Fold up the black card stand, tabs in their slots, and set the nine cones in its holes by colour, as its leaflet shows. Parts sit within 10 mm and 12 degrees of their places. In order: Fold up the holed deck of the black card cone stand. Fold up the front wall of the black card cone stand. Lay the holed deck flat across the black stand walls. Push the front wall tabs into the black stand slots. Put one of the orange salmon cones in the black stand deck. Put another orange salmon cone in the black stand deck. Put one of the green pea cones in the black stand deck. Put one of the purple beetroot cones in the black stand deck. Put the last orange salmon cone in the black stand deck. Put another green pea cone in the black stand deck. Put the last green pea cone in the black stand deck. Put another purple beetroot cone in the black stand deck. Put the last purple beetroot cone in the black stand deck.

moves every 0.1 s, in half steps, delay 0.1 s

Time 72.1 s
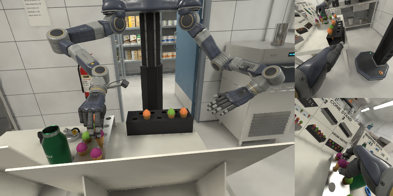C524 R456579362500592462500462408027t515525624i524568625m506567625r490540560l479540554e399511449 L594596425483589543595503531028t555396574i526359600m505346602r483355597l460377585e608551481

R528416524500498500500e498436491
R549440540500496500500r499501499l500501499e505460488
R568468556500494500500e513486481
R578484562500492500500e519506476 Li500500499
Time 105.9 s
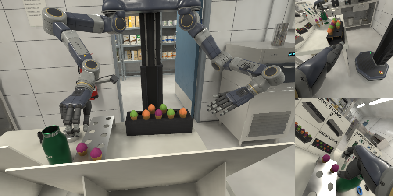C524 R445574356496592462492462408048t515515625i523579625m507579625r490540566l479539559e402491443 L594596425483589543595503531028t555396574i526359601m505346602r483355597l460377585e608551481

R500500503
hold
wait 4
R501498502
hold
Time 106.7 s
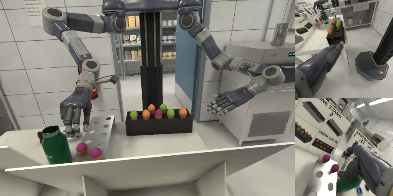C524 R445574356496592462492462408048t515515625i523579625m507579625r490540566l479539559e402491443 L594596425483589543595503531028t555396574i526359601m505346602r483355597l460377585e608551481

hold
R500502503
R499520498
R498540494e506538492 Le500500497
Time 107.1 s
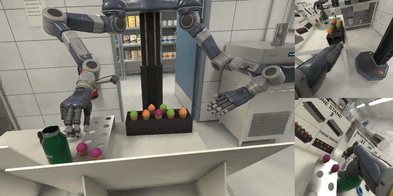C524 R445574356496592462492462408048t515515625i523579625m507579625r490540566l479539559e402491443 L594596425483589543595503531028t555396574i526359601m505346602r483355597l460377585e608551481

R498548491e506550495
R498544491e500560506
R498534494e503548503
R497526497e507528496
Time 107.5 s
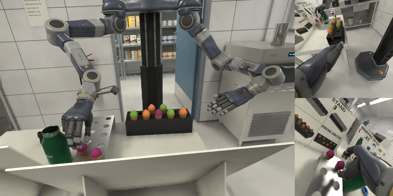C524 R445585353496592462492462408048t515515625i523579625m507579625r490540566l479539559e402502443 L594596425483589543595503531028t555396574i526359601m505346602r483355597l460377585e608551481

R500514500
hold
hold
Rt500509499i500492500m500492500
Rt500512499i500489500m500488500
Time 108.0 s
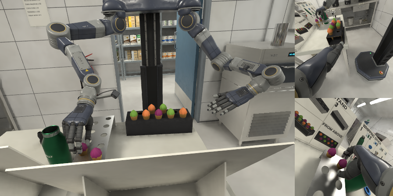C524 R445587353496592462492462408048t515515625i523579625m507579625r490540566l479539559e403505443 L594596425483589543595503531028t555396574i526359600m505346602r483355597l460377585e608551481

Rt500512500i500489500m500488500
Rt500501500i501500500m499500500
Rt500502499i500501500m499500499r500500498l500501499
Rt501504499i500500499m499499499r500500497l501500497
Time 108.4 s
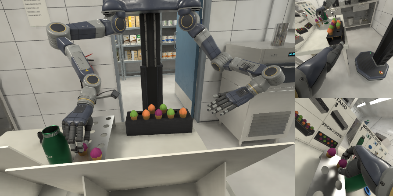C524 R445587353496592462492462408029t515525625i524569625m507570626r490540566l479539559e403505443 L594596425483589543595503531028t555396574i526359600m505346602r483355597l460377585e608551481

R498492501t501505499i500497499m500496499
R498478501t500503500i500498500m500497500r500500497l501500497
R501454502r500500497
R501428502r500501498e496438498
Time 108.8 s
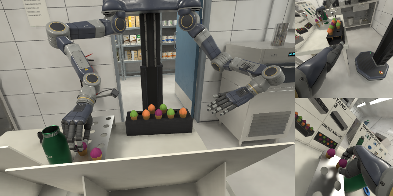C524 R445585353496592462492462408028t515526624i524569625m506570625r490540563l479539556e403504443 L594596425483589543595503531028t555396574i526359600m505346602r483355597l460377585e608551481

R507412512t500504499i500498500m500497499r500501498l500501499e495424504 Le500496497
R520412533499496498500e493426511
R536432556499494498500
R552462574500492500500t500505499m500496499r499501499l500501499
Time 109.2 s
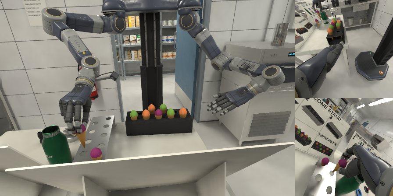C524 R447568356497592461493461408028t515526624i524569625m506569625r490541560l479540554e401489445 L594596425483589543595503531028t555396574i526359600m505346602r483355597l460377585e608551481

R559484586500490500500t500506499i499498499e496494508
R561490588500490500500r500501498l500501499e500500503
R561492588500490500500l500500499e497506500
R562492589500490500500i500498500e504508492
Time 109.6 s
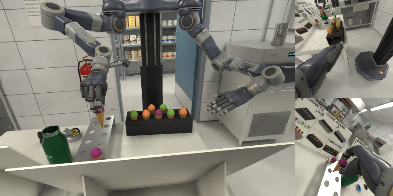C524 R460562373500592461499461408027t515526624i523568625m506569625r490542559l479541553e399485447 L594596426483589543595503531028t555396574i526359600m505346602r483355597l460377585e608552481

R563492591500490500500l500500499e508514485
R562492589500488500500e517520480
R562492589500488500500e524524472
R562492589500490500500e530534464
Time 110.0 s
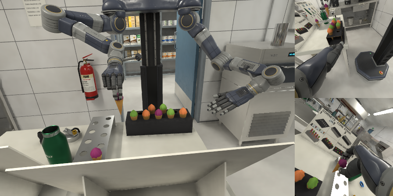C524 R474560393503592460507460408027t515526624i524568625m506569625r490542558l478541552e401488445 L594596426483589543595503531028t555396574i526359600m505346602r483355597l460377585e608551481

R560502583500490500500e544546455
R554522577500492500500e551564455
R539534559500494500500e547562466
R519540531500496500500t500505499m500497499e528544484
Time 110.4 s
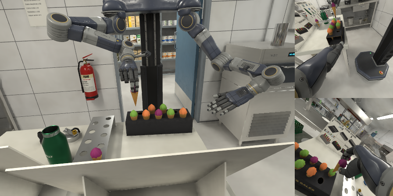C524 R487561411506592460513460409027t515526624i524568625m506569625r490542558l478541552e409499436 L594596426483589543595503531028t555396574i526359600m505346602r483355597l460377585e608552481

R505534509t500504499e515526496
R500520503i500499500r499500501l501500501e504512499
R498510501e503504500
R498504501
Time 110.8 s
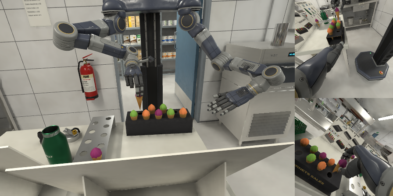C524 R490568415506592460515460410028t515526624i524568625m506569625r490542558l478541552e414506433 L594596425483589543595503531028t555396574i526359600m505346602r483355597l460377585e608551481

R500502503 Li500500499
hold
Li500500499
Li501496495
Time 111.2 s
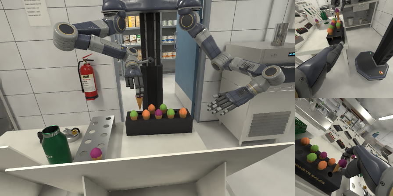C524 R490569415506592461515460409028t515526624i524568625m506569625r490542559l479541553e414506433 L594596425483589543595503531027t555396574i526361602m505346602r483355597l460377585e608551481

hold
hold
R497520503496500501500
R496544501493500504500
R497558503e520536496 Li500497496
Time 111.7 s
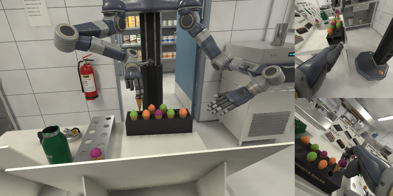C524 R490573415506591459515458410028t515526624i524568625m506569625r490542559l479541553e414508433 L594596426483589543595503531028t555396574i527360601m505346602r483355597l460377585e608551481

R498558504e517532499
R500546503e510526502
R498530501t500503500m500498500r500500501l500500501e507516502
R497516503t500501500i500499500m500499500r500500501l500500501
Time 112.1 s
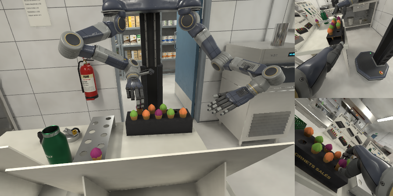C524 R489583415505590458515457411028t515526624i524568625m506569625r490542559l479541553e418515433 L594596425483589543595503531028t555396574i526360601m505346602r483355597l460377585e608551481

R498506501t500499500i500501500m500501500r500500499l500500499
Rt500498500i500503500m500502500r500500499l500500499
Rt500497500i500504500m500504500
Rt500496500i500505500m500505500
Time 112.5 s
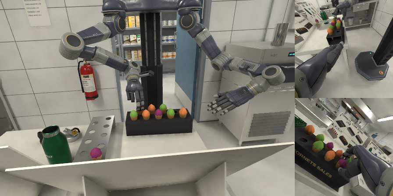C524 R489585415505590458515458411031t515524624i524570625m506570626r490542559l478541553e418516433 L594596425483589543595503531028t555396574i526360601m505346602r483355597l460377585e608551481

Rt500492500i500507500m500507500r500499503l500500502
Rr500498503
R498484504r500498504l501498503
R498462510r500499503l501499504
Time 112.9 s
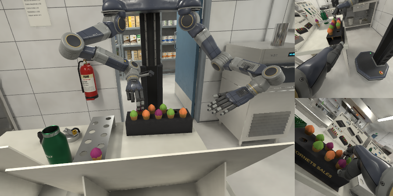C524 R489585415505591458515458411046t515517624i524577625m506578626r490540561l478541555e418516433 L594596425483589543595503531028t555396574i526360601m505346602r483355597l460377585e608551481

R495446507t500499500l500499502
R492440499500502500500r500500502l500500502e484462500
R482452473r500500502l500500502e475448505
R470476439500504500500e466440513
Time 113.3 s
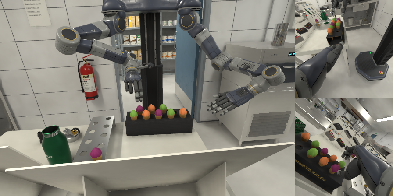C524 R488573414505591458515458411047t515516624i524578625m506578626r490540564l478540558e415510433 L594596426483589543595503531028t555396574i526360601m505346602r483355597l460377585e608551481

R459494417502506499500l501500501e464440520
R458500410502506499500e471450519
R458500410502506499500e479458515
R459500411502506499500e486466512
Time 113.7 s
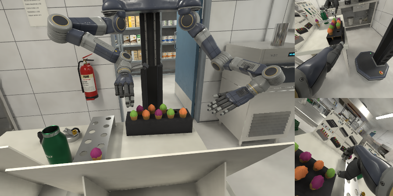C524 R480572396503591459511459410047t515516624i524578625m506578626r490540566l479540559e408498437 L594596425483589543595503531028t555396574i526360601m505346602r483355597l460377585e608551481

R459500411500506497500e491472508
R458502410500506500500e498478501
R458502410500506500500e503484497
R459500411502506499500e506490495
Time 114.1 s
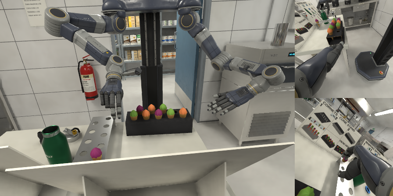C524 R470573375502592460506460409047t515516624i524578625m506578626r490540566l479540559e406491439 L594596426483589543595503531028t555396574i526359601m505346602r483355597l460377585e608551481

R459500411502506499500e505510496
R461500413500506500500e502520496
R466502429500506500500e509514492 Le502498496
R476500452e514504488
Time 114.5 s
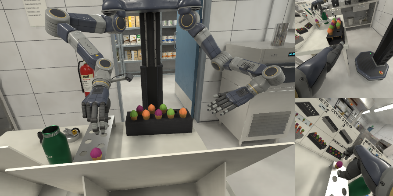C524 R461573355500592461502461408047t515516624i524578625m506578626r490540566l479540559e407492438 L594595425483589543595503531028t555396574i526359601m505346602r483355597l460377585e608550481

R487500475500502500500
R493498488
R496500495
hold
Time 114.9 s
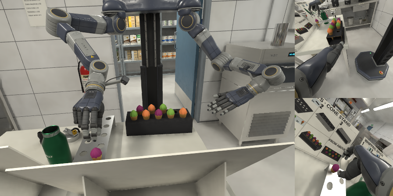C524 R459574350500592461501461408047t515516624i524578625m506578626r490540566l479540559e409492436 L594596425483589543595503531028t555396574i526359601m505346602r483355597l460377585e608552481

hold
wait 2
R499522496
R498542491
R498548491e510546494
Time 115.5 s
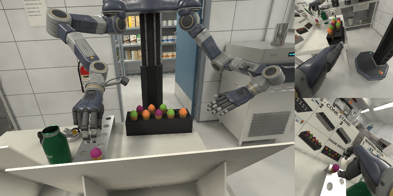C524 R459576349500592461500461408047t515516624i524578625m506578626r490540566l479540559e409494436 L594596426483589543595503531028t555396574i526359601m505346602r483355597l460377585e608552481

R498544491e512542495
R499536493e512534495
R499526496e510524494
R500512500
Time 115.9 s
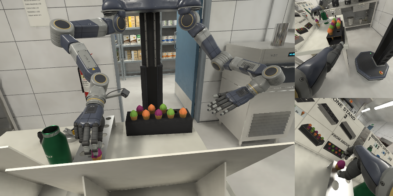C524 R458586346500592461501461408047t515516624i524578625m506578626r490540566l479540559e411503435 L594596425483589543595503531028t555396574i526359601m505346602r483355597l460377585e608551481

hold
hold
Rt500504500i500496500m500495500
R498500501t500512500i500488500m500487500
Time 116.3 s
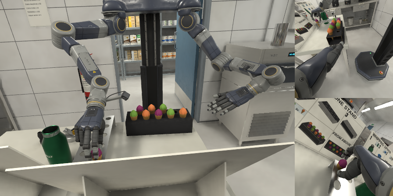C524 R458587346500592461500461408047t515516624i524578625m506578626r490540566l479540559e412505435 L594596425483589543595503531028t555396574i526359600m505346602r483355597l460377585e608552481

Ri500488500
Rt500510500i500495500m500494500
Rt500499500i500499500m500498499
Rt500503499i499498499m500496498r500501499l500500499
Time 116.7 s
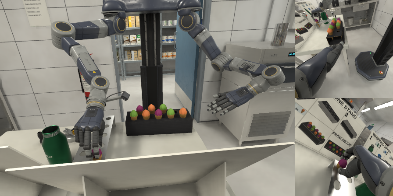C524 R458587346500592461500461408029t515525625i524568626m506569626r490540566l479540559e412505435 L594596425483589543595503531028t555396574i526359600m505346602r483355597l460377585e608552481

R500496503t501506498i499496499m500495498r500500497l500500497
R500484503
R500468503t501507499m500495499r500500497
R498442501t500507499r500500497l501501498e499452496
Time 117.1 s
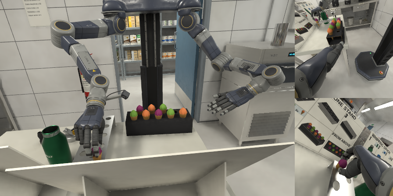C524 R458585346500592461501461408028t515524624i523567625m506567625r490540563l479540557e411504435 L594596425483589543595503531028t555396574i526359600m505346602r483355597l460377585e608552481

R503420503l501501498e499428498 Le499492496
R515412518r500500497l500501498e501420502
R534418537500498500500e500432506
R553448557500496500500r500501498l500500498e503458503
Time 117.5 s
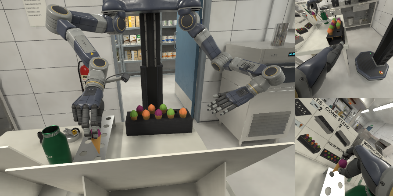C524 R461568348500592461501461408028t515524624i523567625m506567626r490540560l479541554e411490435 L594596425483589543595503531028t555396574i526359600m505346602r483355597l460377585e608551481

R569474570499496498500e510484494
R577492576500496500500e521500485
R576494575500494500500e526504481
R576492575500494500500r500501499l500501499e529506478
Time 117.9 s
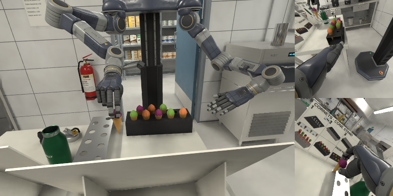C524 R476563363502592461504461408028t515524624i523567625m506567626r490541558l479541553e412484434 L594596426483589543595503531028t555396574i526359600m505346602r483355597l460377585e608551481

R577492576500496500500e533510474
R576494578500496500500e544516471
R576494578500494500500e548516470
R576492578500494500500e562518468
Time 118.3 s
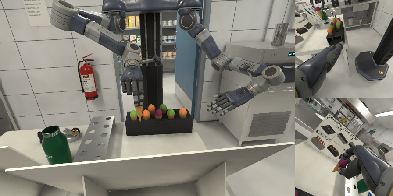C524 R491561378503592460507460408028t515524624i523567625m506567626r490542557l478542552e420486429 L594596425483589543595503531028t555396574i527359600m505346602r483355597l460377585e608551481

R574494576500496500500e570520468 Li500500499
R574494576500496500500e575528471
R574492576500494500500e579530476 Li500500499
R574492576500494500500e589528478 Li500496495
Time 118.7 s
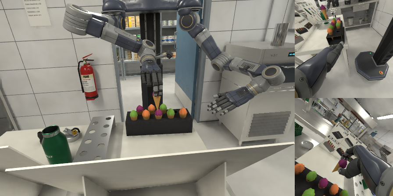C524 R511560397505592460511460409028t515524624i523567625m506567626r490542557l478542552e435491422 L594596425483589543595503531027t555396574i526361603m505346602r483355597l460377585e608551481

R574496576500496500500e596530484
R569514570500496500500t499507499r500501500e596538493
R559532560499496498500e587540500
R534540537
